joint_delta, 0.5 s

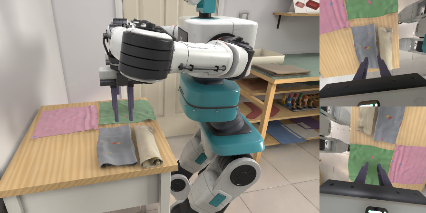R joints 90 33 -81 118 -86 98 -14, 371 -100 920, 2 1 -100, 99 14 2, 34. L joints 104 43 -95 124 101 -88 -1, 354 147 921, 0 1 -100, -99 -14 -1, 34. Torso joints 305. Base. Camera 291 841 1270, -7 -91 -41, -100 8 0

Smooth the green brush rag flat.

R502525507493517512470505 L501476508481509499506504 B500500500
